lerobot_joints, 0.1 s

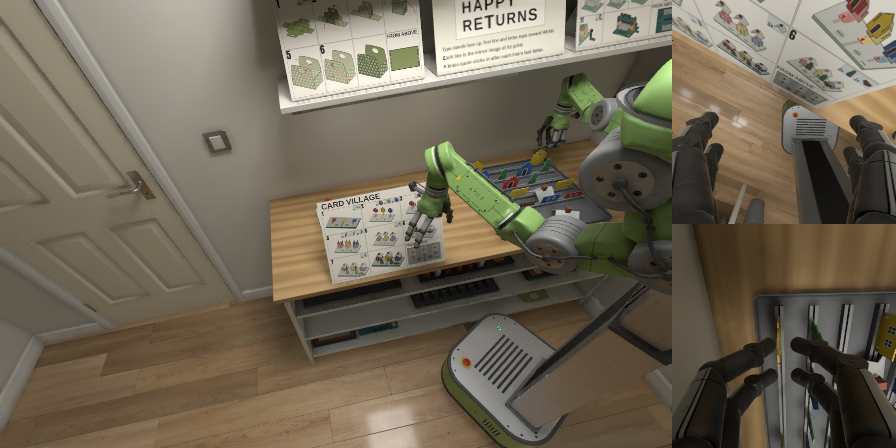R joints 49 23 42 24 146 108 -55, 437 -603 126, 0 0 -100, -88 47 0, 13, tips 18 -15 147, 18 15 146, -18 15 147, -18 -15 147. L joints 4 -45 90 66 56 -143 142, 404 217 219, 0 0 -100, 0 -100 0, 126, tips 18 74 147, 18 -74 147, -18 -74 147, -18 74 147. Torso joints 826. Base. Camera 43 773 932, 59 -36 -73, -61 -79 -10
{"right_j1.pos": 48.7, "right_j2.pos": 22.8, "right_j3.pos": 42.2, "right_j4.pos": 24.1, "right_j5.pos": 145.6, "right_j6.pos": 107.9, "right_j7.pos": -55.4, "right_grip.pos": 11, "right_thumb_x.pos": 18.3, "right_thumb_y.pos": -14.8, "right_thumb_z.pos": 146.7, "right_index_x.pos": 18.4, "right_index_y.pos": 14.5, "right_index_z.pos": 146.5, "right_middle_x.pos": -18.4, "right_middle_y.pos": 14.8, "right_middle_z.pos": 146.7, "right_ring_x.pos": -18.4, "right_ring_y.pos": -14.8, "right_ring_z.pos": 146.9, "left_j1.pos": 3.6, "left_j2.pos": -45.2, "left_j3.pos": 89.5, "left_j4.pos": 66.0, "left_j5.pos": 55.9, "left_j6.pos": -142.7, "left_j7.pos": 142.3, "left_grip.pos": 100, "left_thumb_x.pos": 18.4, "left_thumb_y.pos": 74.0, "left_thumb_z.pos": 146.6, "left_index_x.pos": 18.4, "left_index_y.pos": -74.1, "left_index_z.pos": 146.5, "left_middle_x.pos": -18.4, "left_middle_y.pos": -74.1, "left_middle_z.pos": 146.5, "left_ring_x.pos": -18.4, "left_ring_y.pos": 74.1, "left_ring_z.pos": 146.5, "t1.pos": 826.5, "forward.pos": 0.0, "left.pos": 0.0, "turn_left.pos": 0.0}

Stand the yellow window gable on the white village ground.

{"right_j1.pos": 48.6, "right_j2.pos": 23.2, "right_j3.pos": 41.8, "right_j4.pos": 23.9, "right_j5.pos": 145.7, "right_j6.pos": 107.7, "right_j7.pos": -55.2, "right_grip.pos": 11, "right_thumb_x.pos": 18.3, "right_thumb_y.pos": -15.4, "right_thumb_z.pos": 146.7, "right_index_x.pos": 18.4, "right_index_y.pos": 14.0, "right_index_z.pos": 146.5, "right_middle_x.pos": -18.4, "right_middle_y.pos": 14.6, "right_middle_z.pos": 146.6, "right_ring_x.pos": -18.4, "right_ring_y.pos": -14.5, "right_ring_z.pos": 146.8, "left_j1.pos": 3.7, "left_j2.pos": -45.1, "left_j3.pos": 89.5, "left_j4.pos": 65.9, "left_j5.pos": 56.0, "left_j6.pos": -142.7, "left_j7.pos": 142.3, "left_grip.pos": 100, "left_thumb_x.pos": 18.4, "left_thumb_y.pos": 74.0, "left_thumb_z.pos": 146.6, "left_index_x.pos": 18.4, "left_index_y.pos": -74.1, "left_index_z.pos": 146.5, "left_middle_x.pos": -18.4, "left_middle_y.pos": -74.1, "left_middle_z.pos": 146.5, "left_ring_x.pos": -18.4, "left_ring_y.pos": 74.1, "left_ring_z.pos": 146.5, "t1.pos": 826.5, "forward.pos": -0.1, "left.pos": -0.2, "turn_left.pos": 0.0}
